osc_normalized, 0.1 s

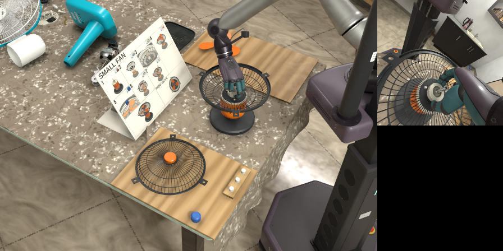R 334 339 162, 0 0 -100, -99 -11 0, 46, tips 15 16 124, 23 77 125, 6 77 125, -10 40 66, -21 39 59. Base. Camera -839 946 1391, 64 -23 -74, -35 -94 -1

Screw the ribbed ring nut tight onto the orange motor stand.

[0.000, 0.000, 0.000, -0.001, 0.000, -0.110, 0.14, 0.000, -0.027, 0.000, 0.000, 0.000, 0.000, 0.000, -0.007, 0.000, 0.000, 0.000, 0.000, 0.000, 0.000, 0.000, 0.000, 0.000, 0.000]
